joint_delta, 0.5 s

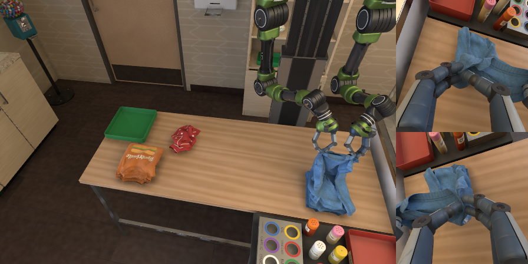R joints -39 0 118 11 -64 128, 491 80 219, 55 1 -84, -15 -98 -11, 0, tips 0 -7 141, 12 8 144, -12 10 144. L joints 14 -11 129 48 -88 85, 493 215 218, 55 -2 -83, 13 -99 11, 0, tips 0 5 141, 12 -6 144, -12 -6 144. Torso joints 704. Base. Camera 1345 -262 1190, -66 -18 -73, -21 98 -6

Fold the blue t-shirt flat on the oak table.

R493492506492507503500t500520489i500482491m500483492 L503491507502502495500t500480488i500517491m500518490 B500500500
